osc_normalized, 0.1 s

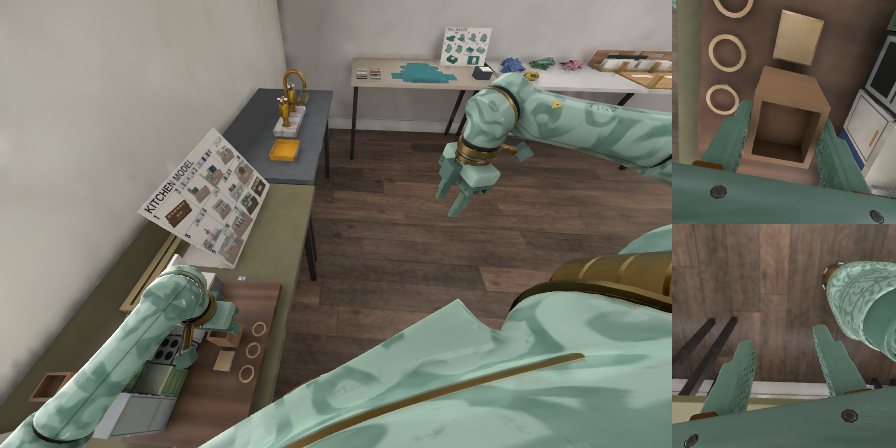R 312 -424 305, 0 0 -100, -97 26 0, 48. L 350 142 96, 0 1 -100, 51 86 1, 50. Base. Head -26 50. Camera 97 -34 668, 57 -28 -77, -44 -90 0

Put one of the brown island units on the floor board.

[0.000, 0.000, 0.000, 0.000, 0.000, 0.000, 0.12, 0.001, 0.000, -0.011, 0.000, 0.000, 0.000, 0.21, 0.000, 0.000, 0.000, 0.000, 0.000]
